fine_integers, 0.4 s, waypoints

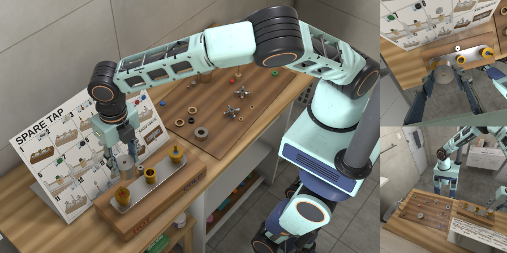R 390 452 223, 0 0 -100, -14 -99 0, 48. Base. Camera -144 858 1126, 40 -51 -76, -79 -61 -1
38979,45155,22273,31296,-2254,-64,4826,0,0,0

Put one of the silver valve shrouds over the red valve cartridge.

38553,48436,20600,31342,-2264,39,3894,-6,17,0
